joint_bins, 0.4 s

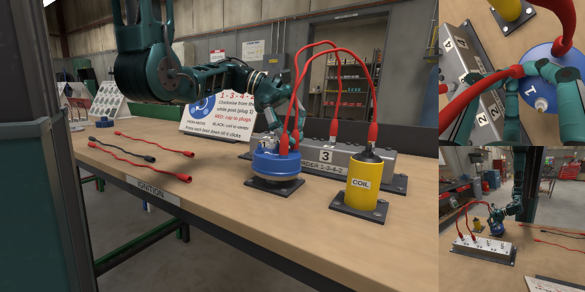R joints -34 -6 106 -73 -85 -117, 401 -11 112, 25 -53 -81, -70 48 -53, 7, tips 0 -5 152, 22 12 150, -5 3 154. Torso joints 819. Base. Camera 3 -427 234, 42 87 -25, 90 -43 0

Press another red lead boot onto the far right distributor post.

125 127 135 128 124 123 53 128 121 133 134 132 134 122 131 135 128 128 128 128
